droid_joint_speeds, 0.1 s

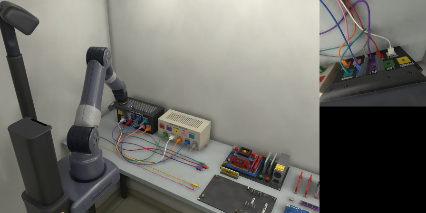R joints -21 47 86 -9 33 26, 559 168 898, 25 1 -97, -2 100 0, 19. Torso joints 543. Base. Camera -652 -841 1825, 74 47 -48, 54 -84 -1

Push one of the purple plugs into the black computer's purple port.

[0.02, 0.07, -0.07, 0.01, -0.01, -0.02, 1.00, 0.000, 0.000, 0.000, 0.00]
